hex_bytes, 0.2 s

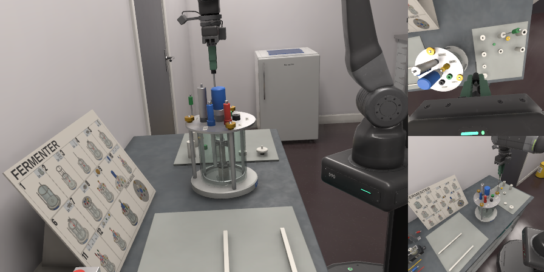R 16 177 1190, 0 100 0, 10 0 99, 14. Base. Camera 512, -3 32 95, 100 8 0

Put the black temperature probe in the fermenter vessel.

7926686767EF80770DFF0800800800
